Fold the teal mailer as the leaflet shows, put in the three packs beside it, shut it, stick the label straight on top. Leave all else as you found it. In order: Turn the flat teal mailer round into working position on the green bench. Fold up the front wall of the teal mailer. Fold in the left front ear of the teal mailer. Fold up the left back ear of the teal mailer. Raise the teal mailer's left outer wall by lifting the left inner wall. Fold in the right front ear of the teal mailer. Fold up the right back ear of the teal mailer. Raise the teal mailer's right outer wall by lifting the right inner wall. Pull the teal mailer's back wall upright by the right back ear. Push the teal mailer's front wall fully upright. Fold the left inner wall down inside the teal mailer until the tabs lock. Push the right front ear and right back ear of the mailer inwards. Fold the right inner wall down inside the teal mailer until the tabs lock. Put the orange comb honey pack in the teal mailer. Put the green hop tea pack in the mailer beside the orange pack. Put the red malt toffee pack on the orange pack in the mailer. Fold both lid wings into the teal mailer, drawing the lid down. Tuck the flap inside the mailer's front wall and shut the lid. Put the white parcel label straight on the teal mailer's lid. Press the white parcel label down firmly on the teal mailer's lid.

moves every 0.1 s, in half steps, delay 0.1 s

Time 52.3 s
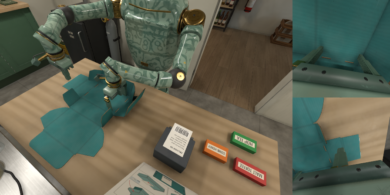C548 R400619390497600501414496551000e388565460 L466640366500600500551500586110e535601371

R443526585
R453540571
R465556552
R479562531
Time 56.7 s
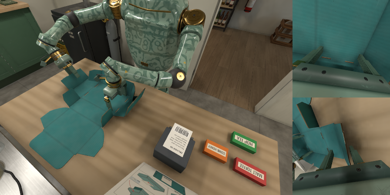C548 R401630403547584472428554542050e381580491 L466640366500600500550500586110e535601371

R497500497500500500461
R499500498
hold
hold
R497498499503500501500
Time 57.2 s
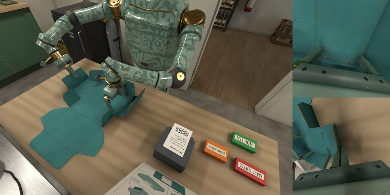C548 R401630403547584472428555542002e381580491 L466640366500600500550500586110e535601371

R502482495508500512500
R509462490514500521500
R516454484515500525500
R521454480515500525500
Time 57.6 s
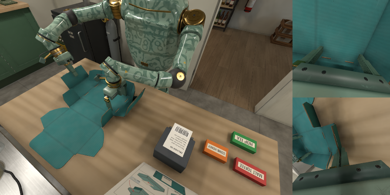C548 R403624402538590478422543546002e380577488 L466640366500600500550500586110e535601371

R526456478512500523500
R529462475512500523500
R533466474512500523500
R538470470510502522500
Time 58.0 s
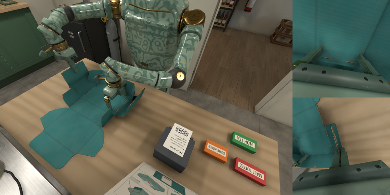C548 R409615399519598490416521549002e382569476 L466640366500600500550500587110e535601371

R540476469510502522500
R543482466510500522500
R544488463510500522500
R544494463510500522500
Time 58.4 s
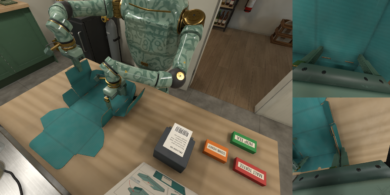C548 R418610394501600501414500550002e387560462 L466640366500600499550500587110e535601371

R544500463510500522500
R541504465507502521500
R525506474502502512500
R506506485499500504500
